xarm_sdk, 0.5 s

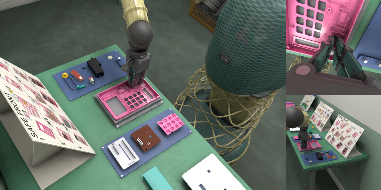R 573 -132 33, 0 -1 -100, -2 -100 1, 11. Camera 1017 394 799, -43 -46 -78, -79 60 8
arm.set_servo_cartesian([572.8, -132.2, 33.4, 179.6, 0.0, -1.4])
arm.set_gripper_position(85)

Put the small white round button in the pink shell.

arm.set_servo_cartesian([573.0, -132.6, 30.1, 179.6, 0.0, -1.4])
arm.set_gripper_position(68)
